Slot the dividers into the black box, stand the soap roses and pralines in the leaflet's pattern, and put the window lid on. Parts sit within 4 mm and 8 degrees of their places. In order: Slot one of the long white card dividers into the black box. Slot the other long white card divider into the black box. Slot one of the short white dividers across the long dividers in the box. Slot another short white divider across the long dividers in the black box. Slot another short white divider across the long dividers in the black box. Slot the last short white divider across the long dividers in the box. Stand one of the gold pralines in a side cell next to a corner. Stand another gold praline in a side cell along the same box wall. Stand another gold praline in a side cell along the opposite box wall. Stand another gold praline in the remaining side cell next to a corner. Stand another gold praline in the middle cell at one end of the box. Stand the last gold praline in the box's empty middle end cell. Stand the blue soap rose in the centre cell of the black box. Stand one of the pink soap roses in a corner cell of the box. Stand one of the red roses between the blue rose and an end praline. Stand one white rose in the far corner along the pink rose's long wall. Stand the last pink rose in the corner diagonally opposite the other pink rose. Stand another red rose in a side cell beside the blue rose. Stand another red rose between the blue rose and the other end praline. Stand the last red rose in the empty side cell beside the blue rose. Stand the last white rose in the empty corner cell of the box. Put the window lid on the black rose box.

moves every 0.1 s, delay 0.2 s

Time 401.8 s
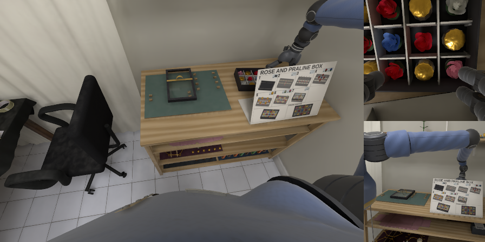C556 R648654437492600501599509486099t500434677i515555678m485556678e660530333 E494557

R526500499500506500500t500510500i500488500m500488500
R515501499t500510500i500488500m500488500
R507500499501501499500t500510500i500488500m500488500
Rt500512500i500489500m500488500
Rt500512500i500495500m500495500
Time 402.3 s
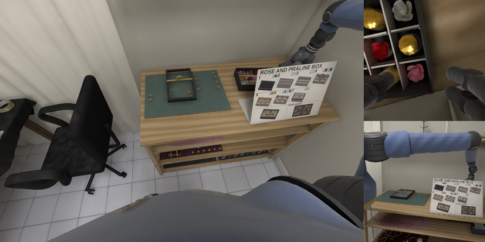C556 R664655437489599502596511474068t500448677i515538678m485539678e662533330 E494557

R499497499t500512500i500496500m500495500
Rt500512500
Rt500501500
Rt500501500m500499500
Rt500501500
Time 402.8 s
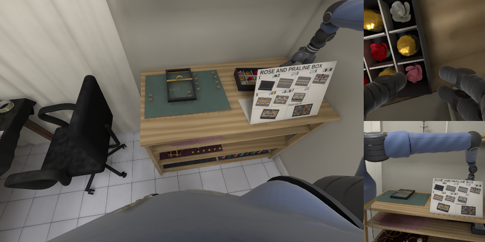C556 R665655437490599503596510474041t500465677i515529678m485529678e663533330 E494557

Rt500506499i500498499m500498499
Rt500501500i500499500m500499500
Rt500501500
Rt500503500i500498500m500498500
Rt500500501i500501500m500501500
Rt500501500m500501500
R499501497499504497500t500501500
R498504496498509493500
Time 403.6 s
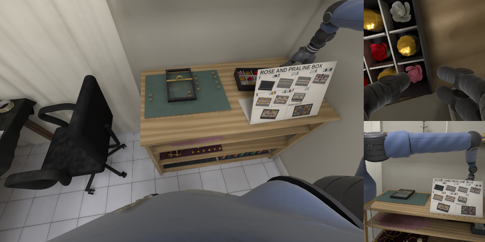C556 R665655437490599503596510474037t500468677i515528678m485528678e663533330 E494557

R497507496498510493500
R497508495498508495500
R498508495499504497500
R499506497
R499503498
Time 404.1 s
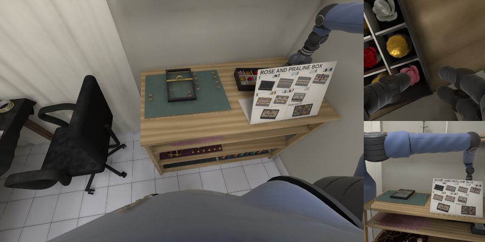C556 R665659435499600500592501461037t500470677i515529678m485529678e661534332 E494557

hold
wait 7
R499499498
hold
R499498498
R499498497
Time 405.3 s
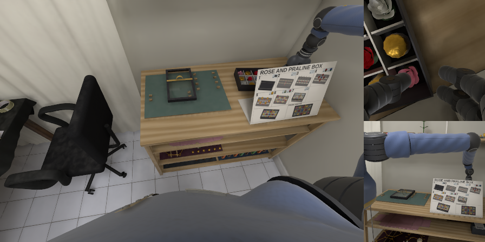C556 R664661435500600500592500460036t500470676i515529678m485529678e661535332 E494557

R500499496
hold
hold
R499496498
R499494498
